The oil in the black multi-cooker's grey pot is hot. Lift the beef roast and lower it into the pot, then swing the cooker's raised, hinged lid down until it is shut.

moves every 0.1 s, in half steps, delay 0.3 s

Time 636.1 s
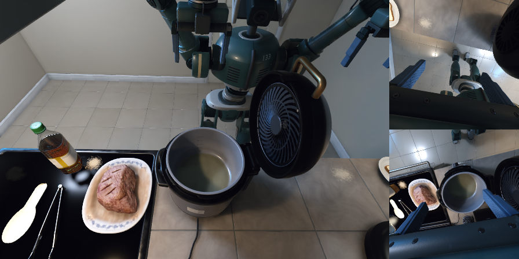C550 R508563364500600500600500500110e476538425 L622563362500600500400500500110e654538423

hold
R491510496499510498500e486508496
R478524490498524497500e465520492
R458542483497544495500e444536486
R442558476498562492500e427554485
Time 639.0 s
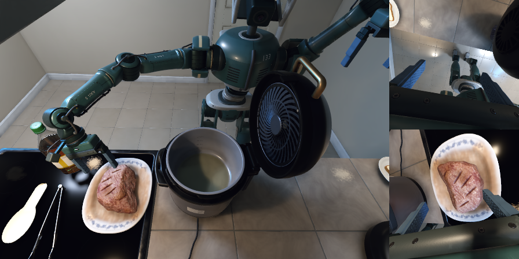C550 R425648328533591475406534500110e442595408 L622563362499600500400499500110e654538423

R496548489486506492500
R495562487481508488500
R495562487481508488500
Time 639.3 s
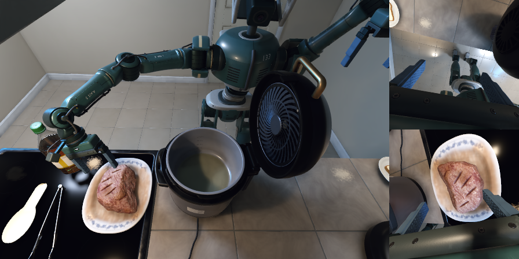C550 R425649327533591474406535500110e442596408 L622563362499600500400499500110e654538423

R497554488482508489500
R499546491482510489500
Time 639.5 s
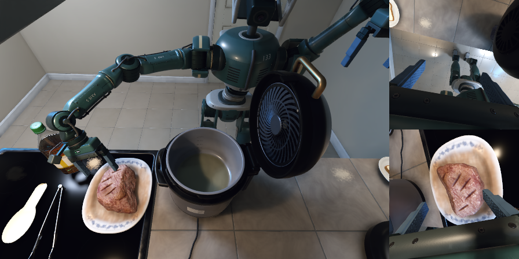C550 R424655326536587468408538500110e440600410 L622563362499600500400499500110e654538423

R497540495485508490500
R497536495486508492500
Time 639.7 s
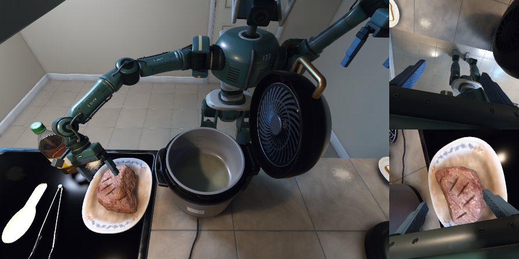C550 R424662325539583461410543500110e440604410 L622563362499600500400499500110e654538423

R499536494486508492500
R500536496485508490500
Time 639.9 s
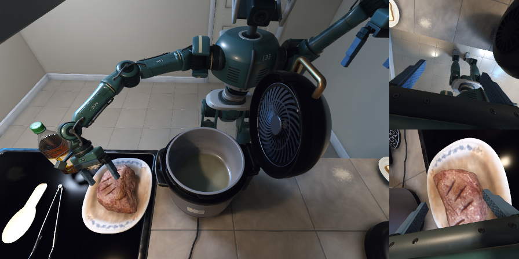C550 R424666324541579454411546501110e439607412 L622563362499600500400499500110e654538423

R500532496486506492500
R501526497490504494500
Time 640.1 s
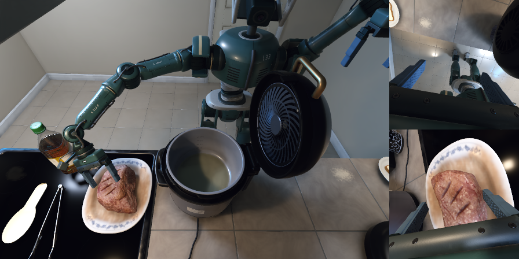C550 R423670323542575449413549501110e439610413 L622563362499600500400499500110e654538423

R503516498499502498500
R509508499506498503500
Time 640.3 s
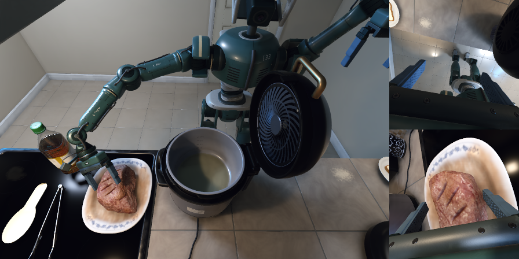C550 R423674323543570444415553500110e438613414 L622563362499600500400499500110e654538423

R512504500510494506500
R513504502510494506500
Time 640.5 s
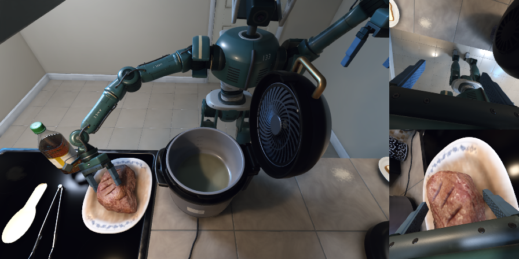C550 R423677322544568441416554500110e439614414 L622563362499600500400499500110e654538423

R514504501509494504500e505490488
R514504501509494504500e506488483
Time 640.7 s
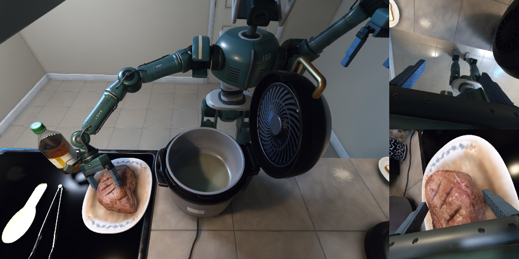C550 R424678322543571444415553501110e439614413 L622563362499600500400499500110e654538423

R514506501510494506500
R513506499511494507500
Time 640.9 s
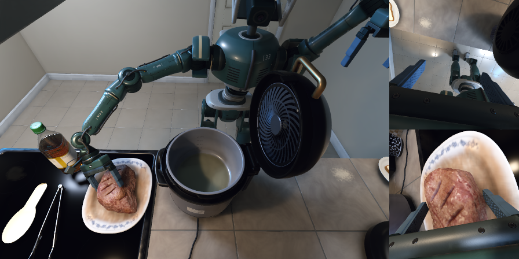C550 R425678323543574447414550501110e439612412 L622563362500600500400500500110e654538423

R512508500511494507500
R512510500511494507500
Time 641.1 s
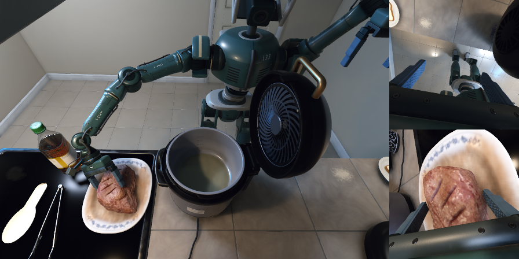C550 R426678323542576451413549501110e440611410 L622563362500600500400500500110e654538423

R510510501512496509500
R509512499512496509500
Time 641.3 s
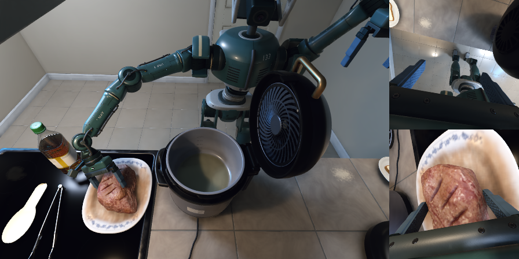C550 R427679323540580455411545501110e441610409 L622563362500600500400500500110e654538423

R509514499510496510500
R508516502511496512500
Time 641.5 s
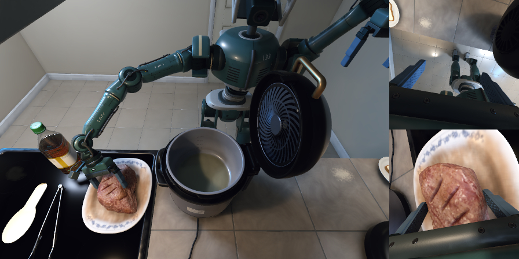C550 R427680323538583458409542501110e442610407 L622563363500600500400500500110e654538423

R508518502513494511500
R507520500513494511500
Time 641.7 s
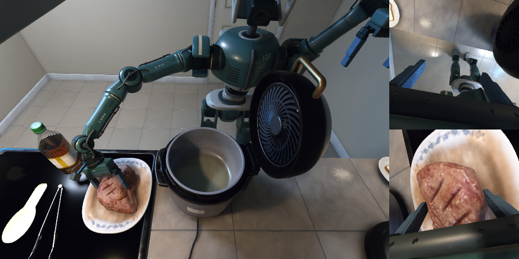C550 R428680323535585462408538501110e442609406 L622563363499600500400499500110e654538423

R507520500514496513500
R507522500514496513500
